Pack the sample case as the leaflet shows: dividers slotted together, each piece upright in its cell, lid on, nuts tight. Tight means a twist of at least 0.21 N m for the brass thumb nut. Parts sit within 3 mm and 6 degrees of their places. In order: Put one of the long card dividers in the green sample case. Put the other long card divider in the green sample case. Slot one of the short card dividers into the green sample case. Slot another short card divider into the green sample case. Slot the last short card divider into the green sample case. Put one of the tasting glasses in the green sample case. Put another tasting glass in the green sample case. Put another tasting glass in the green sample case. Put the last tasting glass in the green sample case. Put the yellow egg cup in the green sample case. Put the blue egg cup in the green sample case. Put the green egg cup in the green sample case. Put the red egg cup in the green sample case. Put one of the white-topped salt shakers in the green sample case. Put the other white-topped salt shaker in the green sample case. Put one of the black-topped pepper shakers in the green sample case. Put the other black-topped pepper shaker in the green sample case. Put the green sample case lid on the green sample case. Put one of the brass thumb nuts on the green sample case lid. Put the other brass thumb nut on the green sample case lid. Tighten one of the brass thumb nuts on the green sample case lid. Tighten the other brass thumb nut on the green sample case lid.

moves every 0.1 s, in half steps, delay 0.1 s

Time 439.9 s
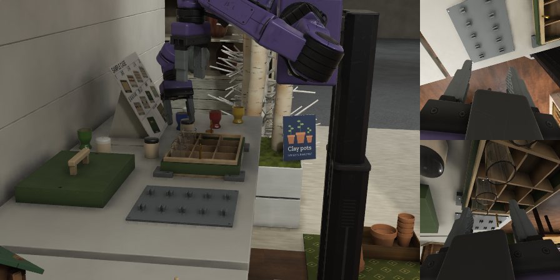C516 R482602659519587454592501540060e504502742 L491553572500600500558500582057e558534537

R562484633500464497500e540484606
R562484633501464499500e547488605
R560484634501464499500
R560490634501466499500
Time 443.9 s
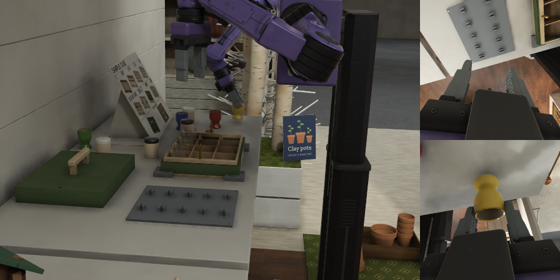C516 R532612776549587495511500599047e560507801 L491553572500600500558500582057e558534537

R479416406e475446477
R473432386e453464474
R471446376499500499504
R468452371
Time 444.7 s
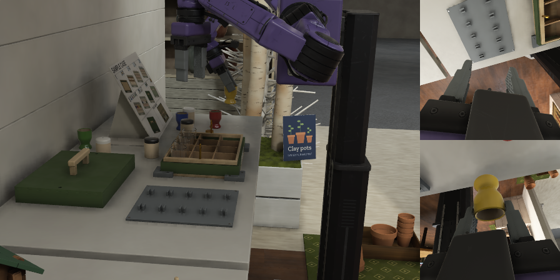C516 R522590739550587496511499599047e543491789 L491553572500600500558500582057e558534537

R468464368e421474423
R468472365e423482416
R468480362e423490410
R468486359e425498404
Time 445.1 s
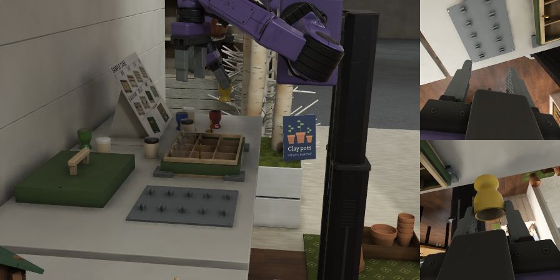C516 R517584717550587496510499599047e530485775 L491553572500600500558500582057e558534537

R468492359e429506400
R468498359e435514397
R468500359e442520396
R468504359e447524393
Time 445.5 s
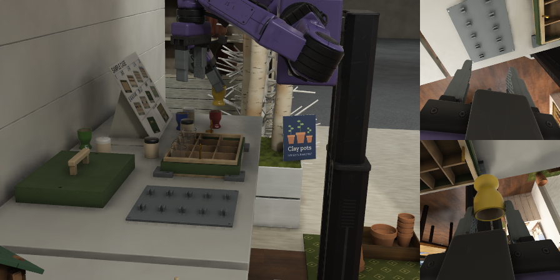C516 R512583697550587496511499599047e517486758 L491553572500600500558500582057e558534537

R468514362e452534391
R468530368e456546392
R474560388e459562404
R481586413
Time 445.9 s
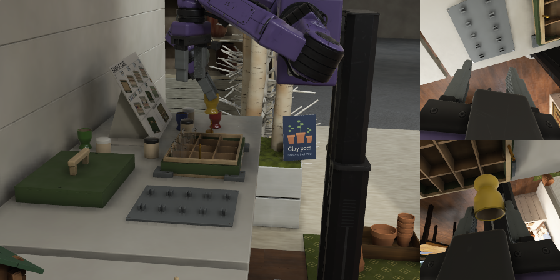C516 R505586672550587496511499599047e509491739 L491553572500600500558500582057e558534537

R490596447
R495588473
R498558490
R501530496
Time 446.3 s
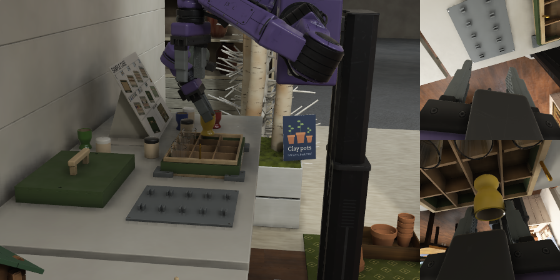C516 R503601663550586495511499599047e504502727 L491553572500600500558500582057e558534537

hold
R501502499
hold
R500504500
R500526500
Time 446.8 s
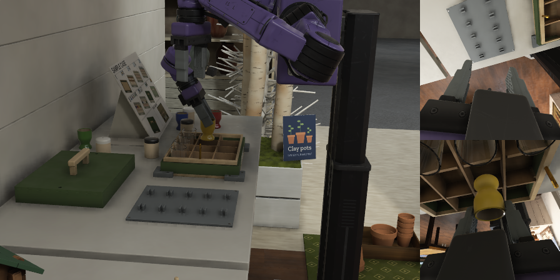C516 R503603662550587495511500599047e503504726 L491553572500600500558500582057e558534537

R500550500
R500566500e490550490
R500566500
R500550500499502501500
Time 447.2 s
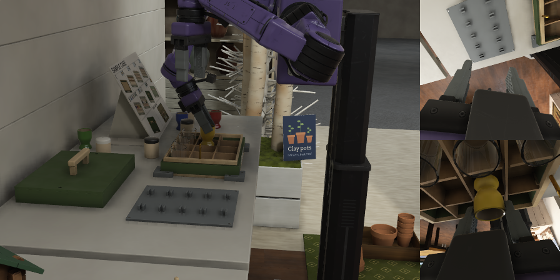C516 R503610662550586495511500599047e502509724 L491553572500600500558500582057e558534537

R501530501499502501510
R501512501
hold
hold
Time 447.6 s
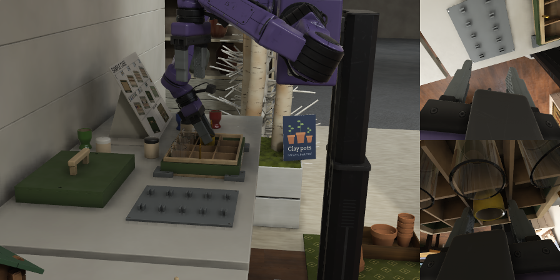C516 R503617662550587494512500599057e501514724 L491553572500600500558500582057e558534537

R500496500
R497472503
R490448510499498501500
R470442535497488509500
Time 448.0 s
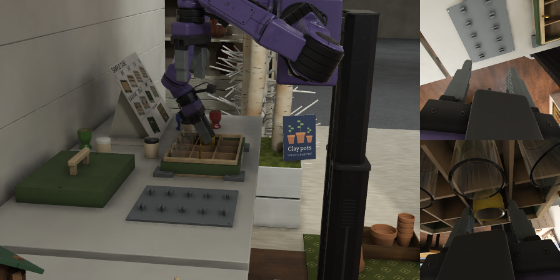C516 R503616662550587494512500599057e501513724 L491553572500600500558500582057e558534537

R448454561498476517504
R429470584496468524500e507464551
R419478594497464527500
R414480597497464527500
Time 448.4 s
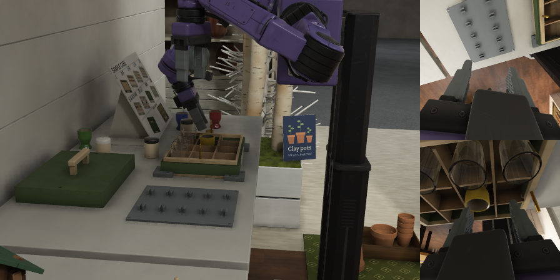C516 R498608669544590497503502600061e503505730 L491553572500600500558500582057e558534537

R414482597497464527503
R414480597497464527500
R416482597495464528500e516484567
R422484600495464528500e520486574
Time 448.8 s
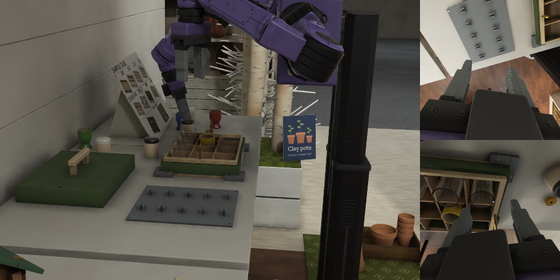C516 R481604687528596502479504598064e505500741 L491553572500600500558500582057e558534537

R432488601495464528504e523490577
R448494602494464527500e529492583
R465502601492464526500e537498592
R485508604488464524500
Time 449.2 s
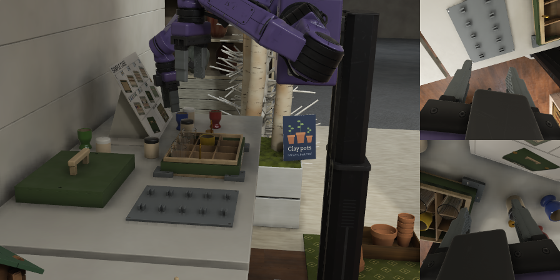C516 R469602704511599503458502591068e509498754 L491553572500600500558500582057e558534537

R502514606484464523503
R517522610482464522500
R527526611482464522500e588536625
R533528611484464520500
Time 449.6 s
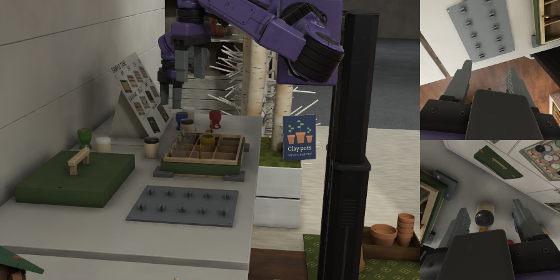C516 R468604722497600495439502579071e518500773 L491553572500600500558500582057e558534537

R536528608484464520503
R532524591486468517500
R526520571489476514500
R515512545493486510500
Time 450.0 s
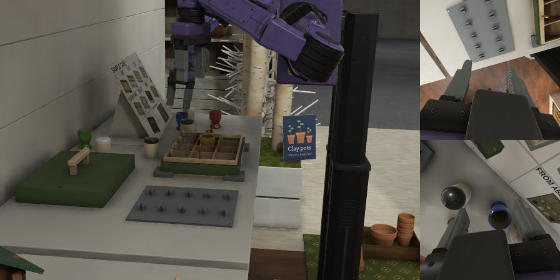C516 R473608739488598484425501566074e536508792 L491553572500600500558500582057e558534537

hold
hold
hold
hold
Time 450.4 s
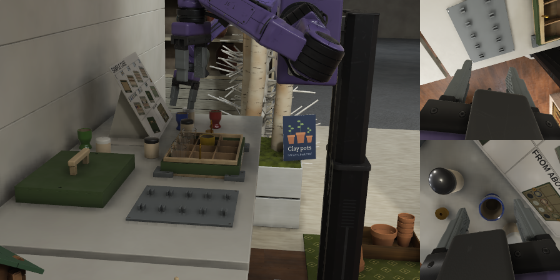C516 R475610746484596479420500560074e543511797 L491553572500600500558500582057e558534537

R500520500500500497500
R499540501500498497500e481514493
R500552500e476518491
R499550501e476522491
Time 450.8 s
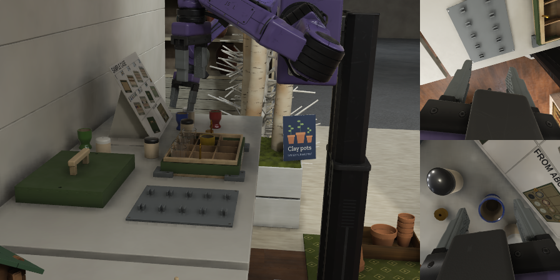C516 R475613746485597479420500560074e541512796 L491553572500600500558500582057e558534537

R500532500
hold
hold
R500500500500500500467
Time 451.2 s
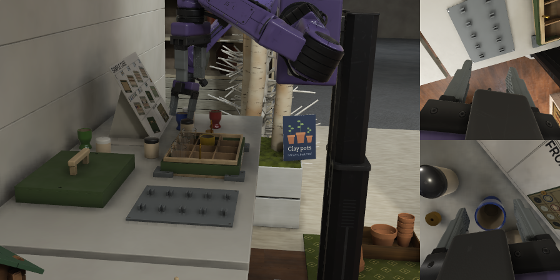C516 R475620746485597479419501559074e538515795 L491553572500600500558500582057e558534537

R500500500
hold
hold
R500494500
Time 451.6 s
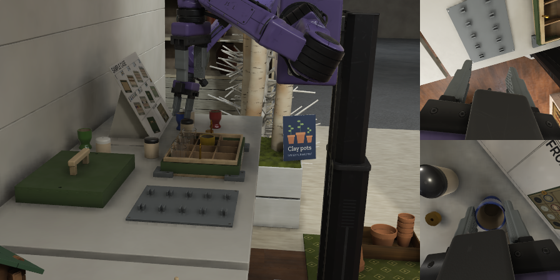C516 R475619746486597479419501559045e538515795 L491553572500600500558500582057e558534537

R500466497500500500495
R501432493
R504402476500498500500
R510392452500494500500e524462504
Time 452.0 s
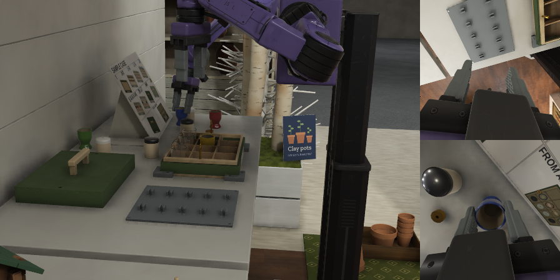C516 R475613746485597479419501559045e540513796 L491553572500600500558500582057e558534537

R515404418500482500500e497462489
R521428390500470500500e470464474
R523458371501462499500e441462455
R524478363500462500500e429470447
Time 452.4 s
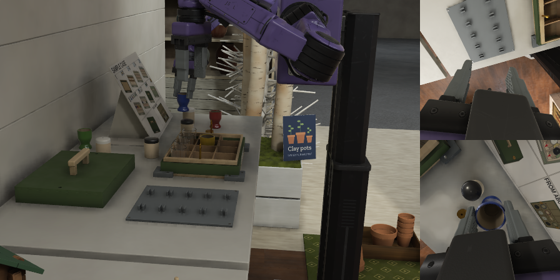C516 R477599735487597478415500552045e541506795 L491553572500600500558500582057e558534537

R527490361499464499500
R529494359497464500500
R529494359497464500500
R527494361499464501500e424490414
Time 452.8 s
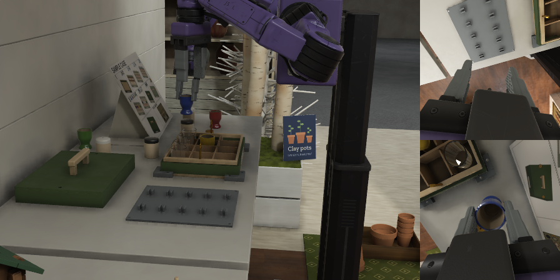C516 R482596708493597476404501530045e528501784 L491553572500600500558500582057e558534537

R526494359497464500500e428498410
R526494359499466499500e432504406
R527494358499466499500e436506396
R529494359499464501500e443510394
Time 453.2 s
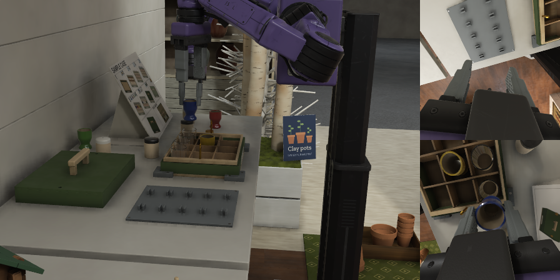C516 R486595688498597475401501512045e515499768 L491553572500600500558500582057e558534537

R529494359499464501500e450516390
R527494361497464500500
R527494361497466500500
R526494359497466500500
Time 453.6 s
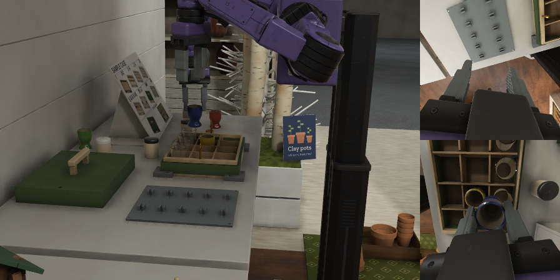C516 R491594661504597475401501488045e506501750 L491553572500600500558500582057e558534537

R526494359497466500500e480536385
R526498365497466500500e487544386
R521512385497470500500e493548403
R516530410499476501500e499546417
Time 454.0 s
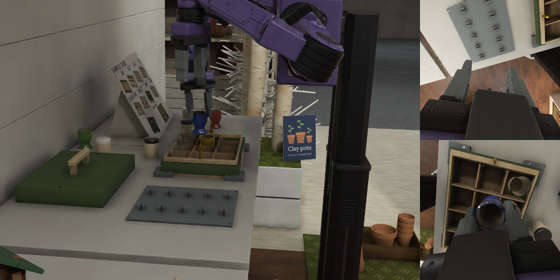C516 R496594638510597476405502468045e502507730 L491553572500600500558500582057e558534537

R508550445499486501500e500546442
R505562472e499546463
R501550490e498534484
Re500514494
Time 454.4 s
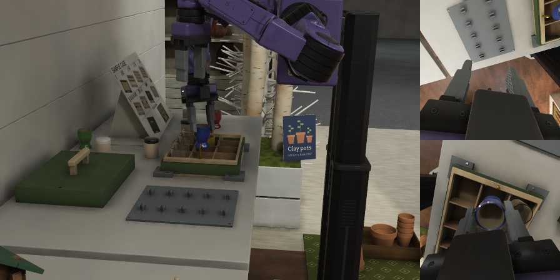C516 R498602628511597477408501460045e502515718 L491553572500600500558500582057e558534537

hold
hold
hold
R500526500
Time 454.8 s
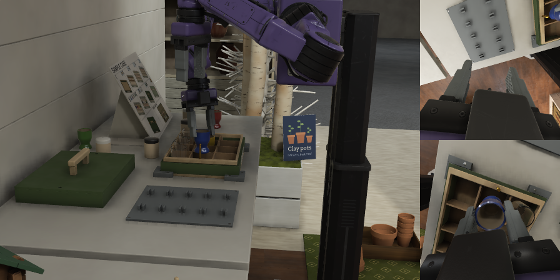C516 R498604628511597477408501460045e502516717 L491553572500600500558500582057e558534537

R500552500499500501500
R500572500
R500568500
R501550501e500534492
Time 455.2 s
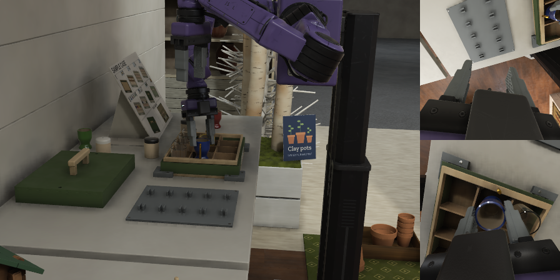C516 R498612628511597476408500460045e502520715 L491553572500600500558500582057e558534537

R501530501500500500512
hold
hold
hold
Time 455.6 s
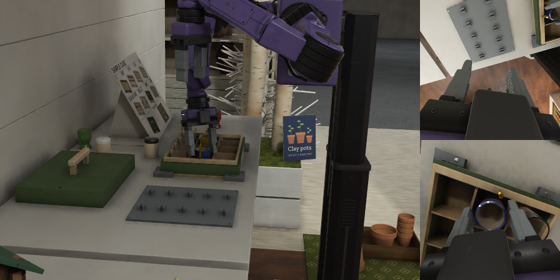C516 R498618628511597476408500460057e502525714 L491553572500600500558500582057e558534537

R500496500 L497502503
R500470506 L486508517502500504500
R502446518501498501500 L470518538504500507500
R504440554503496503500 L449532565506500511500
R508452590506494503503e492446578 L432542587509500514500
